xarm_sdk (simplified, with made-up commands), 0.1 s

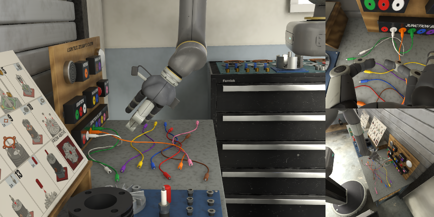R 607 154 102, 63 19 -75, 20 -98 -8, 21, tips 0 -23 158, 30 124 157, 0 21 160, -30 125 157. Base. Camera 275 1131 411, 22 -94 -24, -97 -22 -3
arm.set_servo_cartesian([606.5, 154.4, 102.4, -174.1, -41.1, 7.7])
arm.set_gripper_position(117)
arm.move_thumb(0.0, -23.3, 157.5)
arm.move_index(30.3, 124.3, 157.1)
arm.move_middle(0.0, 21.1, 160.0)
arm.move_ring(-30.3, 124.8, 156.7)
base.move(0.0, 0.0, 0.0)

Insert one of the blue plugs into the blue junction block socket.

arm.set_servo_cartesian([599.4, 158.3, 100.3, -184.1, -41.1, 26.3])
arm.set_gripper_position(119)
arm.move_thumb(0.0, -23.7, 157.2)
arm.move_index(30.3, 124.6, 156.8)
arm.move_middle(0.0, 21.2, 159.9)
arm.move_ring(-30.3, 124.8, 157.3)
base.move(0.2, 0.0, 0.0)
